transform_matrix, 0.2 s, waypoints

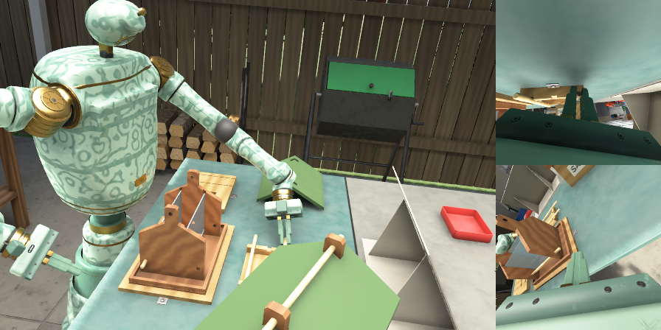R 266 -406 959, 74 40 -54, 7 -84 -54, 0. L 634 42 878, 36 -67 -65, 93 24 27, 8. Base. Camera 883 -955 1608, -33 84 -43, 92 39 6
right matrix: 0.666 0.065 0.743 0.266 -0.366 -0.840 0.402 -0.406 0.650 -0.539 -0.536 0.959; gripper: 0.000
left matrix: 0.021 0.934 0.358 0.634 0.705 0.240 -0.668 0.042 -0.709 0.266 -0.653 0.878; gripper: 0.008
base: 0.000 0.000 0.000

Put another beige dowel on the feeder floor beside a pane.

right matrix: 0.666 0.065 0.743 0.266 -0.366 -0.840 0.401 -0.406 0.651 -0.539 -0.535 0.959
left matrix: 0.022 0.933 0.358 0.633 0.699 0.242 -0.673 0.043 -0.715 0.265 -0.647 0.896; gripper: 0.000
